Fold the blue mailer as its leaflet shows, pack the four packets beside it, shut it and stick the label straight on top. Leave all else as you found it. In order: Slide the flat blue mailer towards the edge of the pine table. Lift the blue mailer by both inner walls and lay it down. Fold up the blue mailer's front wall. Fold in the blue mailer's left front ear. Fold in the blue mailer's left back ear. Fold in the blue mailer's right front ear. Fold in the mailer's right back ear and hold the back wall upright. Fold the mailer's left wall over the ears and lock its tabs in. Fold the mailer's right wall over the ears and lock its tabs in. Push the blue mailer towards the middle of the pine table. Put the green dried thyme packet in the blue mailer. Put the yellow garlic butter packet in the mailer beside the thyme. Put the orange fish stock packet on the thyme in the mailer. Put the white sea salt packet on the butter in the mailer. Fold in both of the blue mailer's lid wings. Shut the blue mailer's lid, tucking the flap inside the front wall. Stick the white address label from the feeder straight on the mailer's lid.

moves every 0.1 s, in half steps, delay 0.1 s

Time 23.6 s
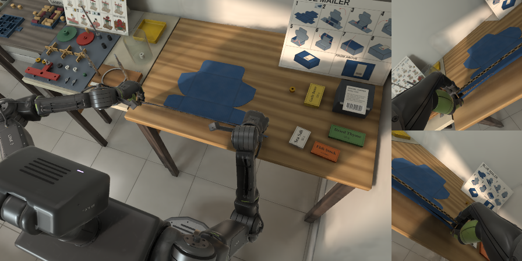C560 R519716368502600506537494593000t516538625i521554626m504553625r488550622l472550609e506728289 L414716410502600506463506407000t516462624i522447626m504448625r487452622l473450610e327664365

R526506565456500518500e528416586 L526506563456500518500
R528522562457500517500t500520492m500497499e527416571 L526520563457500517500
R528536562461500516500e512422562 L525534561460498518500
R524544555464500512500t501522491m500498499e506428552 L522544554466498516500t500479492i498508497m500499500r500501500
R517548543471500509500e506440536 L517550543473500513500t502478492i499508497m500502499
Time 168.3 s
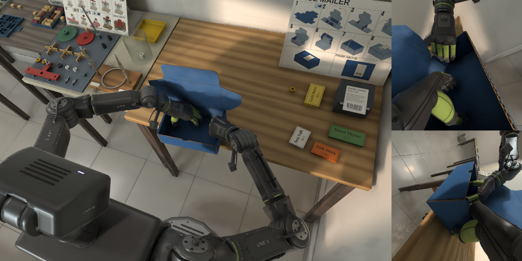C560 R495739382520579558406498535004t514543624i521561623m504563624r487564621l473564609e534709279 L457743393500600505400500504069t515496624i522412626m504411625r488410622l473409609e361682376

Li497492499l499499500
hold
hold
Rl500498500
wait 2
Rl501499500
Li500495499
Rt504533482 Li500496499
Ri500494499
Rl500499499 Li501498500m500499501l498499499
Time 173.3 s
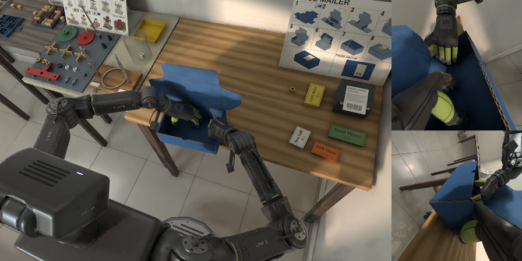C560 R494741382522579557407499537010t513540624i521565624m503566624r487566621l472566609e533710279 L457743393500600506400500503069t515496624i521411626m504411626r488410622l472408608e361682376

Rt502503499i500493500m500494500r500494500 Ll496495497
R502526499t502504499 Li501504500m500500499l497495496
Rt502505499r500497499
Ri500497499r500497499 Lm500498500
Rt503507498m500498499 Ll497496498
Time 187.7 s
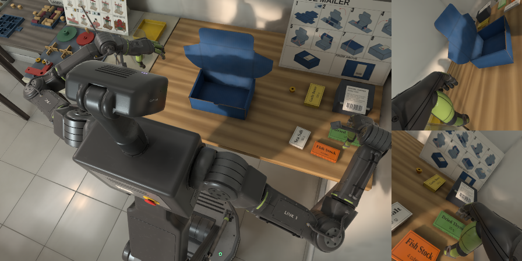C560 R604733364495600506543497590080t515499624i521594625m503594625r488595622l473596607e556707280 L426709453510597523408517465076t515499624i522408625m504407625r488407622l474409609e334680398

R497498499500502500500
R503516507500500500500t500504501i500497501m501499500r500498500l500498501
R512546523t500510501i500494501m501498500
R514558529500496500500t500504501i500497501m500499500
R510548520t500508500i500496500m500498500
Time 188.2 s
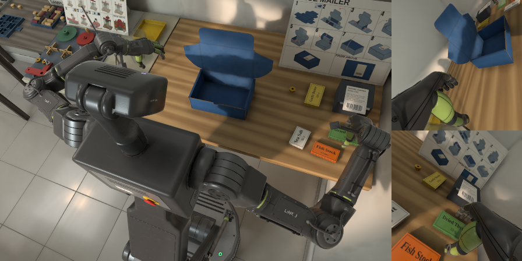C560 R606740368495600506543497590072t515504625i520590626m504593625r488593622l473594607e556708282 L426709453509597523408517465076t515499624i522408625m504407625r488407622l474409609e334680398

R504528509501500497500t500496499i501503499m500499500
R499510503
Rt500497500
Rt501497500i500501500
Rt501497500
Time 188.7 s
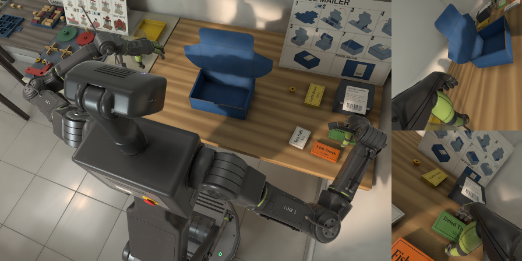C560 R607744370496600506542496591075t514502624i521592625m504592625r488593622l473594607e556709286 L425709453510597523408517465076t515499624i522408625m504407625r488407622l474409609e334680398

R498506494t501504500i500493500m500495500r500496500l500496502
R498500494i500494500
R498498494t500505500i500494500m500495500r500496500l500496501
Rt500505500i500494500m500495500r500496500l500494501
R497498499t500505500i500494500m500495500r500496500l500494500
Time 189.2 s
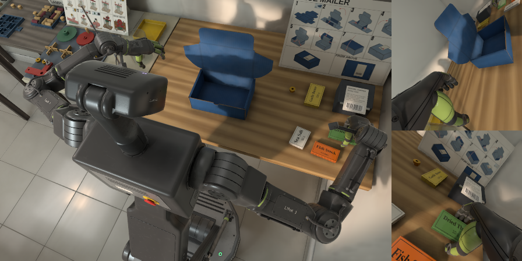C560 R607744370495600506542497591067t515505624i521586625m504587625r488589622l473589609e556709285 L426709453510597523408517465076t515499624i522408625m504407625r488407622l474409609e334680398

Rt500505500i500494500m500495500r500496500l500495500
Rt500505500i500495500m500495500r500495500l500496500
Rt500505500i500495500m500495500r500495500l500495500
Rt500505500i500495500m500495500r500495500l500495500
R499498498t500505500i500495500m500495500r500495500l500496500
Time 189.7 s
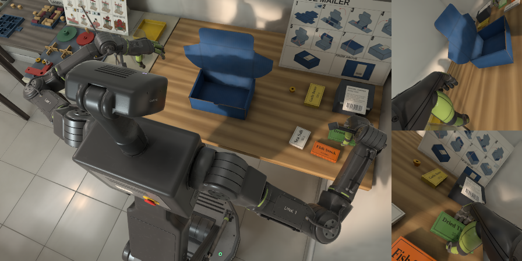C560 R607744370495600506542497591054t515509624i521578625m504579625r488582622l473580609e556709285 L426709453510597523408517465076t515499624i522408625m504407625r488407622l474409609e334680398

Rt500501500i500501500m500495500r500495500l499495500
Ri499500500m500499500r500494500l499495500
R499494498t501511499i500495499m500498499r500493500
R499488498t501522498i500489499m500496499l500498500
R499476498t502529496i500486498m500493498r500496499
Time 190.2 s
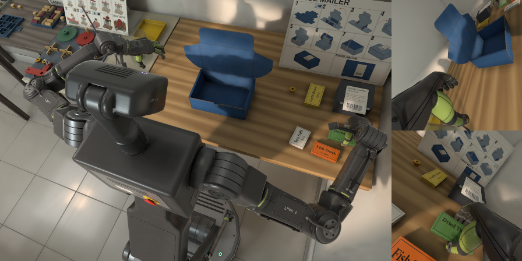C560 R607743370495600506542496591051t515510624i521576625m504576625r488575622l472574609e556709285 L426709453509597523408517465076t515499624i522408625m504407625r488407622l474409609e334680398

R500462500r500495499
R498464501t500528495i499484497m500491498l500498500
hold
R497494499
hold
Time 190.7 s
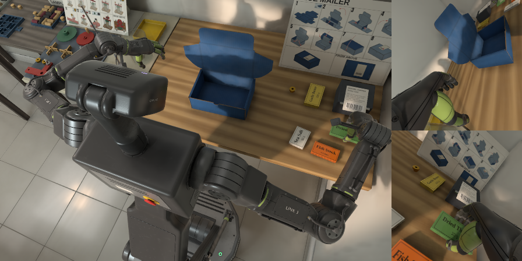C560 R607737370496600506542496591048t516512625i521575625m504575625r487575622l472572609e557707285 L426709453510597523408517465076t515499624i522408625m504407625r488407622l474409609e334680398

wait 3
R498496496
Rt499528494
R497496497
hold
hold
R453488496500492500500
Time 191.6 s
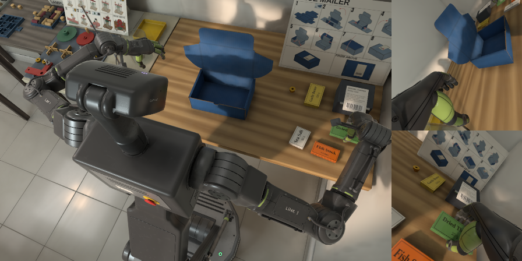C560 R607737370496600506542496591048t515512624i521575625m504575625r487575622l472571609e557707285 L426709453509597523408517465076t515499624i522408625m504407625r488407622l474409609e334680398

R406480493500484500500t498528495r501495499
R389474503500478500500
R389470520501476502500
R393468534501472502500e500504511
R398466542501470502500
